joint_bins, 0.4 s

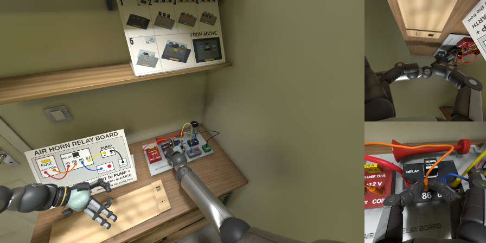R joints 20 -5 -23 65 14 -30 90, 742 -55 63, 82 8 -56, 16 -98 8, 2, tips 0 -9 143, 23 79 145, 0 11 146, -23 86 142. L joints 90 76 -123 116 -22 17 -38, 449 217 187, 20 -72 -67, 97 26 1, 21, tips 0 20 129, 23 -103 129, 0 -19 130, -23 -103 129. Torso joints 904. Base. Camera 137 -13 791, 75 -14 -64, -18 -98 0

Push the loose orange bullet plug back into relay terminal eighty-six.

127 128 128 132 129 125 127 0 128 128 128 128 128 128 128 128 128 128 128 128 128 129 128 129 128 128 128 43 128 128 128 128 128 128 128 128 128 128 128 128 128 128 128 128
